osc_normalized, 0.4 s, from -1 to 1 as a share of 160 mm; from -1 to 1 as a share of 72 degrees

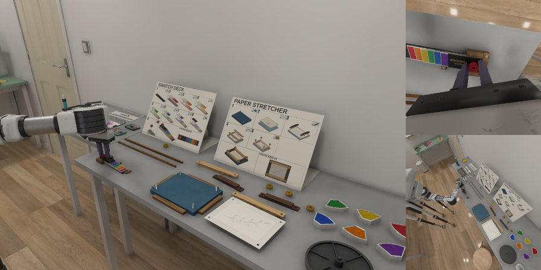R 644 184 34, 0 0 -100, -65 76 0, 24. Base. Camera 428 -1149 680, 44 80 -41, 87 -50 -3

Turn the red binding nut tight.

[0.003, 0.006, 0.000, -0.001, -0.001, -0.631, 0.99, 0.000, 0.000, 0.000]
